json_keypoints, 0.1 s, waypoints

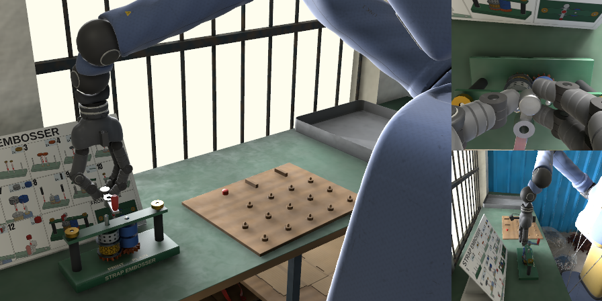R 737 230 1001, -1 0 -100, -13 -99 1, 11, tips 0 -18 175, 15 15 177, -15 17 177. Camera -291 751 1581, 70 -60 -40, -65 -76 0
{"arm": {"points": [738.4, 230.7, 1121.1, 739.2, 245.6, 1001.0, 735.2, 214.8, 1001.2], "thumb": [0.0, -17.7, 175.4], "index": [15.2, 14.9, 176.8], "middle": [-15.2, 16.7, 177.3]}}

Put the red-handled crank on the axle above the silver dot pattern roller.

{"arm": {"points": [738.0, 245.4, 1111.2, 738.4, 255.5, 991.2, 736.6, 235.6, 991.2], "thumb": [0.0, -5.2, 169.9], "index": [15.2, 5.7, 173.1], "middle": [-15.2, 5.9, 172.6]}}
